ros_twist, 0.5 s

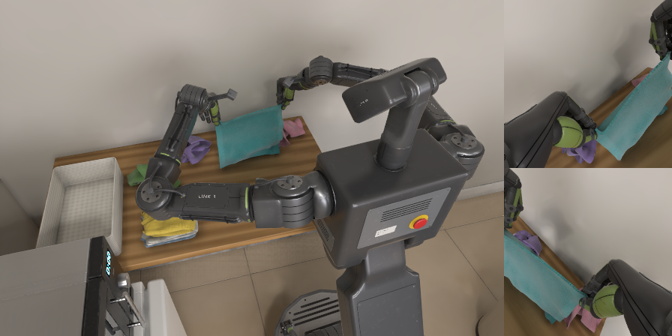R 530 60 1128, 9 16 -98, 95 27 14, 0, tips 14 38 125, 20 51 126, 4 51 125, -12 47 121, -27 49 109. L 523 292 1128, 10 -17 -98, -96 24 -14, 0, tips 14 -37 126, 21 -51 126, 4 -50 125, -12 -47 122, -28 -49 109. Base. Camera -444 442 1863, 68 -19 -71, -29 -95 -3

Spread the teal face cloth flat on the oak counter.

right_twist: {linear: {x: -0.069, y: 0.000, z: -0.070}, angular: {x: 0.01, y: 0.00, z: 0.06}}
right_gripper: {position: 0.000}
right_thumb: {thumb_x: 0.000, thumb_y: 0.000, thumb_z: 0.000}
right_index: {index_x: 0.000, index_y: 0.000, index_z: 0.000}
right_middle: {middle_x: 0.000, middle_y: 0.000, middle_z: 0.000}
right_ring: {ring_x: 0.000, ring_y: 0.000, ring_z: 0.000}
right_little: {little_x: 0.000, little_y: 0.000, little_z: 0.000}
left_twist: {linear: {x: -0.070, y: -0.002, z: -0.071}, angular: {x: 0.00, y: 0.00, z: -0.07}}
left_gripper: {position: 0.000}
left_thumb: {thumb_x: 0.000, thumb_y: 0.000, thumb_z: 0.000}
left_index: {index_x: 0.000, index_y: 0.000, index_z: 0.000}
left_middle: {middle_x: 0.000, middle_y: 0.000, middle_z: 0.000}
left_ring: {ring_x: 0.000, ring_y: 0.000, ring_z: 0.000}
left_little: {little_x: 0.000, little_y: 0.000, little_z: 0.000}
cmd_vel: {linear: {x: 0.000, y: 0.000}, angular: {z: 0.000}}
